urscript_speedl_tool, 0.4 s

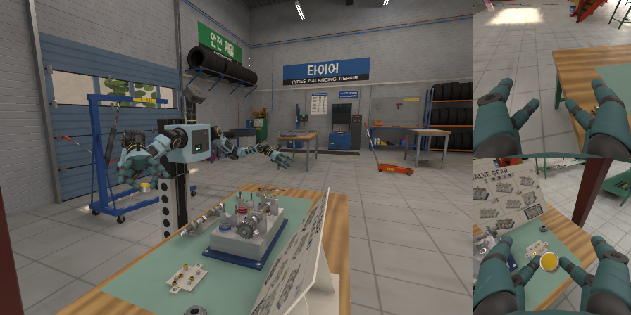R -287 194 709, 41 53 -74, -88 0 -48, 112, tips 19 -66 131, 19 66 131, -19 18 130, -19 -23 134. L 342 319 1565, 73 47 -50, -56 0 -83, 112, tips 19 66 131, 19 -66 131, -19 -28 131, -19 29 131. Base. Camera 463, 0 17 99, 100 1 0

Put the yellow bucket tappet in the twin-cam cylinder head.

speedl(in_tool([0.000, 0.002, -0.003, 0.00, 0.00, 0.00]), a=5) # right
rq_move(1) # right
set_thumb([0.000, 0.000, 0.000]) # right
set_index([0.000, 0.000, 0.000]) # right
set_middle([0.000, 0.000, 0.000]) # right
set_ring([0.000, 0.000, 0.000]) # right
speedl(in_tool([0.000, 0.000, -0.003, 0.00, 0.00, 0.00]), a=5) # left
rq_move(0) # left
set_thumb([0.000, 0.000, 0.000]) # left
set_index([0.000, 0.000, 0.000]) # left
set_middle([0.000, 0.000, 0.000]) # left
set_ring([0.000, 0.000, 0.000]) # left
set_base([0.001, 0.000, 0.001])
